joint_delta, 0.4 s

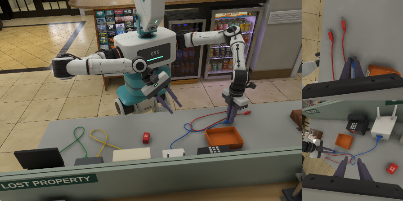R joints 119 50 -106 123 -85 53 89, 456 -76 169, 38 45 -81, -13 -84 -52, 39. L joints 108 32 -122 81 110 -71 -54, 538 217 18, 0 0 -100, 100 -9 0, 11. Torso joints 268. Base. Camera 1081 -514 762, -72 37 -59, 48 87 -5

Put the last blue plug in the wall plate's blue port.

R500499500500499500501500 L574522532567511499481489 B500500500
